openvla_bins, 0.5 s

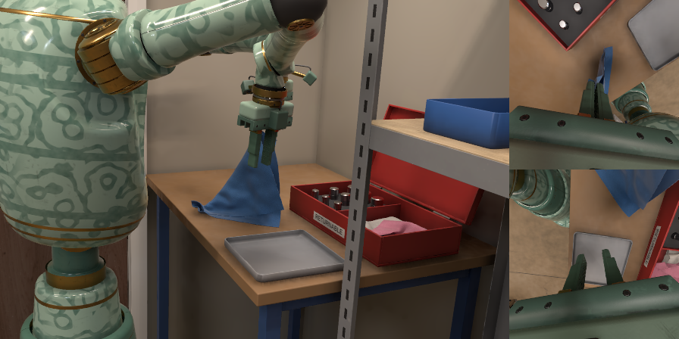R 11 -20 1135, -13 93 33, 72 -14 68, 28. L 40 -87 1299, -4 97 25, -50 20 -84, 3. Base. Camera 449, 5 -97 -25

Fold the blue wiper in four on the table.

129 128 135 138 135 141 64 118 83 132 130 90 118 12 128 128 128
